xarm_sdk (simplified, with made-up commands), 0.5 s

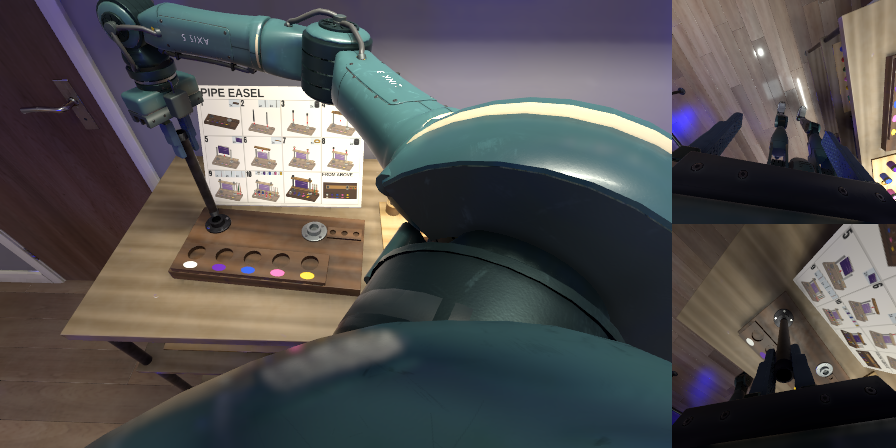R 590 -313 254, 0 0 -100, 4 -100 0, 20. L 376 180 337, 0 0 -100, 0 -100 0, 110. Base. Head -56 48. Camera 74 -65 585, 37 -55 -75, -83 -56 0
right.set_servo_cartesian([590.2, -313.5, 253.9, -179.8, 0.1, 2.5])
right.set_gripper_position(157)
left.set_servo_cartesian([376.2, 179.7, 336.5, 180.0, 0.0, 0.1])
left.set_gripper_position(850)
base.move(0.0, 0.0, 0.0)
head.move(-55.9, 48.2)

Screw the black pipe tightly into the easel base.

right.set_servo_cartesian([591.0, -312.6, 244.4, -179.8, 0.1, 2.5])
right.set_gripper_position(2)
left.set_servo_cartesian([376.1, 179.8, 336.4, 180.0, 0.0, 0.1])
base.move(-0.1, 0.0, 0.0)
